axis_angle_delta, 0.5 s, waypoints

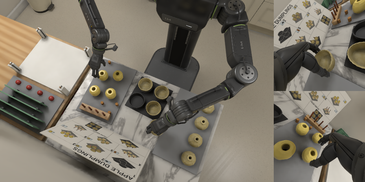R 501 -288 96, 0 0 -100, 100 0 0, 64, tips 13 1 104, 20 78 106, 5 78 105, -8 34 56, -17 32 50. L 655 109 93, 1 1 -100, -77 64 0, 69, tips 12 3 105, 20 -78 105, 6 -79 105, -8 -34 49, -18 -34 44. Base. Camera 839 145 1017, -31 -20 -93, -44 90 -5

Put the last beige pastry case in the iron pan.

right position: 0.0 0.0 0.0; rotation: -1.00 0.01 -0.02 0.1; gripper: 6.4; thumb: 0.0 0.0 0.0; index: 0.0 0.0 0.0; middle: 0.0 0.0 0.0; ring: 0.0 0.0 0.0; little: 0.0 0.0 -0.1
left position: -7.6 -11.8 0.0; rotation: -0.72 0.59 -0.36 0.4; gripper: 5.3; thumb: 0.0 -0.7 0.1; index: 0.0 0.5 0.1; middle: 0.0 0.3 0.0; ring: 0.0 0.0 0.0; little: 0.0 -0.1 0.0
base: 0.0 0.0 0.0
